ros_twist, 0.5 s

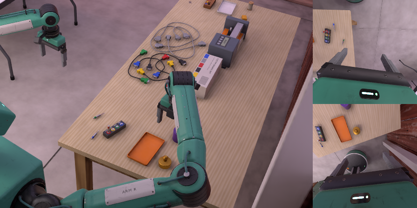R 605 -337 328, 0 0 -100, 0 -100 0, 110. L 659 291 305, 0 0 -100, 0 100 0, 107. Camera -363 -778 1396, 65 35 -67, 54 -84 9

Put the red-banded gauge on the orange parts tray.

right_twist: {linear: {x: 0.000, y: 0.001, z: 0.000}, angular: {x: 0.00, y: 0.00, z: 0.00}}
right_gripper: {position: 0.110}
left_twist: {linear: {x: 0.003, y: -0.055, z: -0.043}, angular: {x: -0.19, y: 0.01, z: -0.41}}
left_gripper: {position: 0.091}
